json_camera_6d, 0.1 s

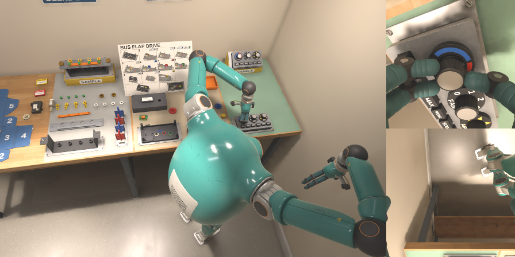R 540 220 1074, -8 55 83, -97 16 -20, 126, tips 0 -75 146, 12 74 147, -12 74 147. L 291 -59 1461, 6 61 79, 20 -78 59, 21, tips 0 21 129, 12 -18 130, -12 -18 130. Base. Camera 1217, 8 -55 -83
{"right": {"position": [0.540, 0.220, 1.074], "rotation": [0.239, 0.819, -0.522, -0.968, 0.156, -0.198], "gripper": 0.126, "thumb": [0.000, -0.075, 0.146], "index": [0.012, 0.074, 0.147], "middle": [-0.012, 0.074, 0.147]}, "left": {"position": [0.291, -0.059, 1.461], "rotation": [-0.978, -0.124, 0.165, 0.198, -0.784, 0.588], "gripper": 0.021, "thumb": [0.000, 0.021, 0.129], "index": [0.012, -0.018, 0.130], "middle": [-0.012, -0.018, 0.130]}, "base": [0.000, 0.000, 0.000]}

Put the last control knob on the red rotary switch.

{"right": {"position": [0.540, 0.220, 1.074], "rotation": [0.239, 0.819, -0.522, -0.968, 0.156, -0.198], "gripper": 0.126, "thumb": [0.000, -0.075, 0.146], "index": [0.012, 0.074, 0.147], "middle": [-0.012, 0.074, 0.147]}, "left": {"position": [0.291, -0.058, 1.462], "rotation": [-0.979, -0.124, 0.164, 0.198, -0.784, 0.589], "gripper": 0.006, "thumb": [0.000, 0.020, 0.128], "index": [0.012, -0.016, 0.129], "middle": [-0.012, -0.017, 0.129]}, "base": [0.000, 0.000, 0.000]}
